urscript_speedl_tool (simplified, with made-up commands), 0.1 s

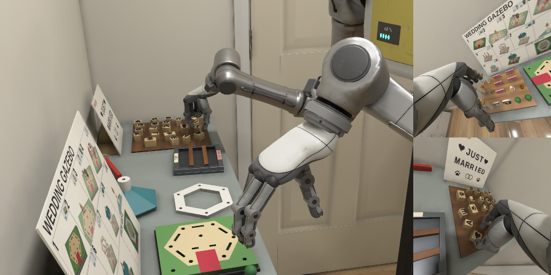R -55 543 1361, 0 100 0, -81 0 59, 17, tips 15 27 134, 17 73 136, 7 47 80, -11 43 71. L 85 379 574, 0 100 0, 91 0 41, 104, tips 9 10 133, 25 -112 135, 6 -113 135, -11 -113 131. Base. Camera 596, -2 39 92, 100 5 0

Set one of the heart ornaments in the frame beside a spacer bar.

right: speedl(in_tool([-0.004, 0.002, 0.018, 0.00, 0.00, 0.00]), a=5)
right: rq_move(214)
right: set_thumb([0.000, 0.000, 0.000])
right: set_index([0.000, 0.000, 0.000])
right: set_middle([0.000, 0.000, 0.000])
right: set_ring([0.000, 0.000, 0.000])
left: speedl(in_tool([0.000, 0.000, 0.000, 0.00, 0.00, 0.00]), a=5)
left: rq_move(0)
left: set_thumb([0.000, 0.000, 0.000])
left: set_index([0.000, 0.000, 0.000])
left: set_middle([0.000, 0.000, 0.000])
left: set_ring([0.000, 0.000, 0.000])
set_base([0.000, 0.000, 0.00])
